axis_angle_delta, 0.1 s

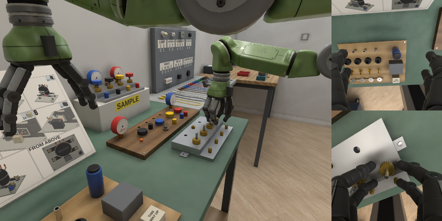R 398 -201 31, 0 0 -100, -36 -93 0, 34, tips 18 -25 147, 18 25 146, -18 25 147, -18 -25 146. L 529 323 193, 0 0 -100, 0 -100 0, 126, tips 18 74 147, 18 -74 147, -18 -74 147, -18 74 147. Base. Camera 156 473 323, 55 -76 -35, -81 -59 0

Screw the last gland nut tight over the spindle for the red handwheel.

right position: -0.8 -0.2 0.0; rotation: -0.01 -0.01 1.00 18.9; gripper: 3.1; thumb: 0.0 0.3 0.0; index: 0.0 -0.2 0.0; middle: 0.0 -0.3 0.0; ring: 0.0 0.2 0.0
left position: 0.0 0.0 0.0; rotation: 0.19 -0.98 -0.01 0.1
